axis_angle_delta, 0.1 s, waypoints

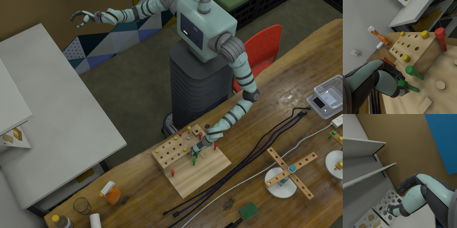R 525 -428 579, 97 -4 -23, -1 -99 15, 42, tips 13 12 104, 18 67 105, 3 67 105. L 331 401 93, 0 0 -100, -99 15 0, 16, tips 13 -25 105, 17 -53 106, 4 -54 106. Base. Camera 849 931 1809, -28 -41 -87, -80 60 -3

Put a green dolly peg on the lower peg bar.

right position: 0.0 0.0 0.0; rotation: 0.24 -0.97 -0.03 0.2; gripper: 4.3; index: 0.0 0.0 0.0; middle: 0.0 0.0 0.0
left position: 0.0 0.1 0.0; rotation: 0.17 0.75 0.64 0.5; gripper: 0.0; thumb: 0.1 -0.8 -0.3; index: 0.0 0.6 -0.2; middle: 0.0 0.4 -0.2
base: 0.1 0.0 0.0
